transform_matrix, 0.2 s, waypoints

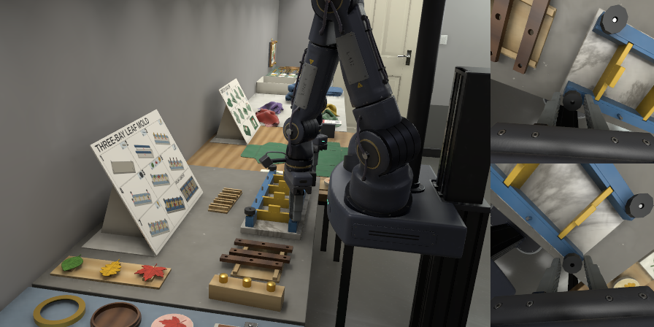R 251 -255 70, 0 0 -100, 77 -64 0, 35. L 260 126 70, 0 0 -100, 32 -95 0, 36. Base. Camera 191 1263 570, 17 -94 -31, -98 -19 3
right matrix: 0.635 0.772 0.004 0.251 0.772 -0.635 -0.003 -0.255 0.000 0.005 -1.000 0.070; gripper: 0.035
left matrix: 0.948 0.318 0.000 0.260 0.318 -0.948 0.002 0.126 0.001 -0.002 -1.000 0.070; gripper: 0.036
base: 0.000 0.000 0.000

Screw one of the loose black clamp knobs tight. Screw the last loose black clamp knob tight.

right matrix: -0.212 0.977 0.001 0.251 0.977 0.212 0.003 -0.255 0.002 0.002 -1.000 0.070
left matrix: 0.279 0.960 0.003 0.260 0.960 -0.279 -0.002 0.125 -0.001 0.004 -1.000 0.071
